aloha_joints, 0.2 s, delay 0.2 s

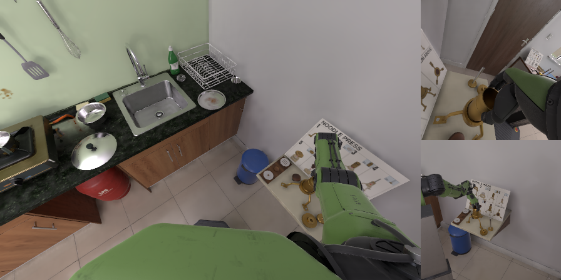R joints 35 27 31 -103 145, 389 -485 181, -5 -2 -100, -98 -20 5, 53, tips 14 13 124, 24 81 126, 6 81 126, -10 43 56. Torso joints 936. Base. Camera 120 5 918, 53 4 -84, 7 -100 0
[0.613, 0.479, 0.534, -1.801, 2.530, 0.56, 0.014, 0.013, 0.124, 0.024, 0.081, 0.126, 0.006, 0.081, 0.126, -0.010, 0.043, 0.056, 0.936, 0.000, 0.000, 0.000]

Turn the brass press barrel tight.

[0.418, 0.493, 0.884, -1.845, 2.345, 0.65, 0.014, 0.008, 0.124, 0.024, 0.085, 0.125, 0.006, 0.085, 0.125, -0.010, 0.042, 0.057, 0.937, 0.000, 0.000, 0.000]
